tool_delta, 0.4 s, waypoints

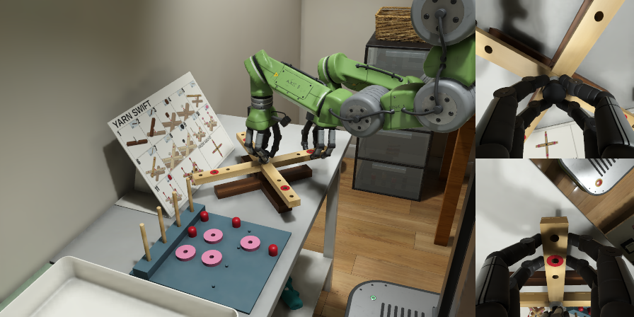R 199 628 1124, -19 98 -6, 33 0 -95, 27, tips 19 -21 146, 18 22 146, -18 21 146, -18 -21 146. L 42 598 1072, 0 100 0, -68 0 -74, 12, tips 19 13 146, 18 -15 146, -18 -10 145, -18 9 145. Base. Camera 703, -3 49 87, 100 5 0

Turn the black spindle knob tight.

R500501500500500500485t500511496i500481493m499482493r499517494 L502500501500500597488t499488495i500520491m500515493r500487494 B500500500
